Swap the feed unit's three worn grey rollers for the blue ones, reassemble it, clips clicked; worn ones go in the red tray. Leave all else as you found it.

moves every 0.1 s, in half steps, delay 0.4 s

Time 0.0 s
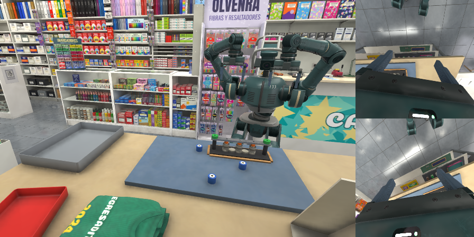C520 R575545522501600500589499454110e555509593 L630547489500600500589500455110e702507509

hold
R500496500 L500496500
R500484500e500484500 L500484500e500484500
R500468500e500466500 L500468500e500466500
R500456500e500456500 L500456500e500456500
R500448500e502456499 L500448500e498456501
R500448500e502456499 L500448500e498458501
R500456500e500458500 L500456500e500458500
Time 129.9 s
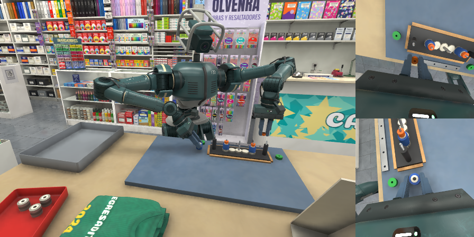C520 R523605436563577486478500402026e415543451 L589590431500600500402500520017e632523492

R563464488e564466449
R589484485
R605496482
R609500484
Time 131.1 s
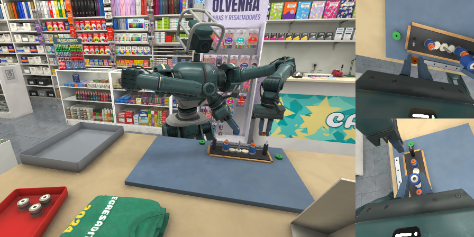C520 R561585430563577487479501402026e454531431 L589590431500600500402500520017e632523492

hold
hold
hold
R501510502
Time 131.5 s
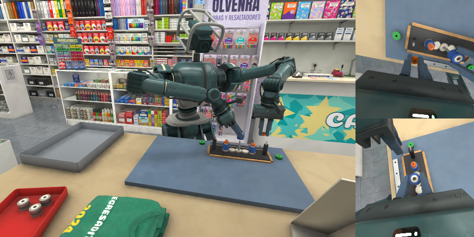C520 R566590429563576487479501402026e457534429 L589589431500600500402500520017e632523492

R501520502
R500528500
R500532500
R500528500
R500522500
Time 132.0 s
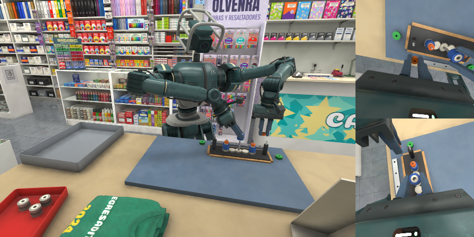C520 R566591429563577486479500402026e458534429 L589589431500600500402500520017e632523492

R500512500
hold
hold
hold
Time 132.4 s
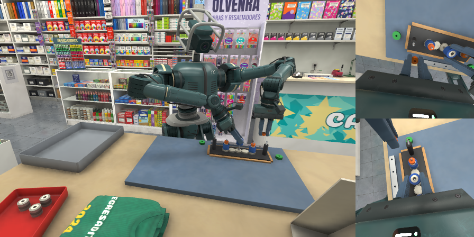C520 R566597429563577486479500402026e458538429 L589590431500600500402500520017e632523492

R500510500
R500522500e504506499
R500526500
R500520500
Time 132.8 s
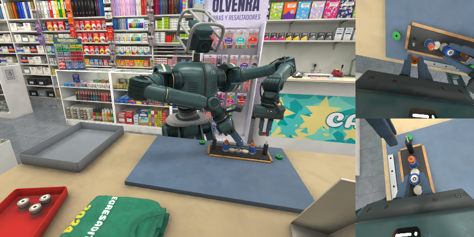C520 R566599429563577486479500402026e459539429 L589590431500600500402500519017e632523492

R500514500
hold
hold
R500502500500500500515
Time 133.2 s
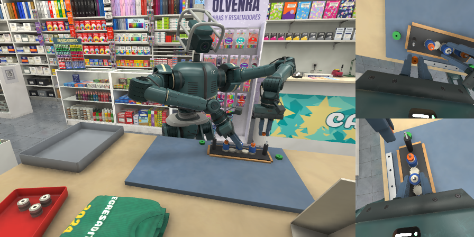C520 R566603430563577486479500402026e459541428 L589589431500600500402500520017e632523492

hold
hold
hold
R500496500
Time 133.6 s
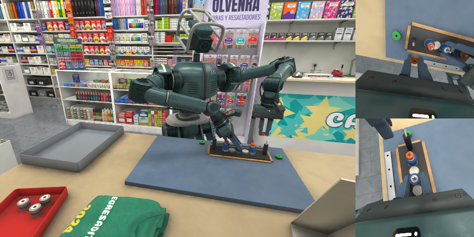C520 R566604430563577486479500402026e459542428 L589589431500600500402500520017e632523492

R500480500
R497462500 L497500500
R483458504500500497500 L480500498
R462462508499500493500 L461502497
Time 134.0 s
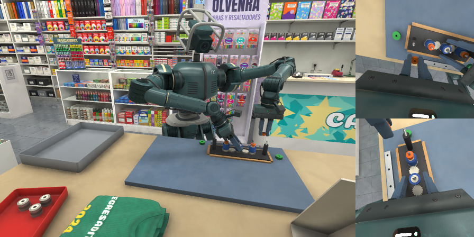C520 R566604430563577486479500402041e459542428 L589590431500600500402500520017e632523492

R432476513498500488500e417496523 L431504493
R410490518497500487500e389510536 L409504491
R412500520497500484500e391518545 L408504494
R428510517497500484500e411524546 L424506494
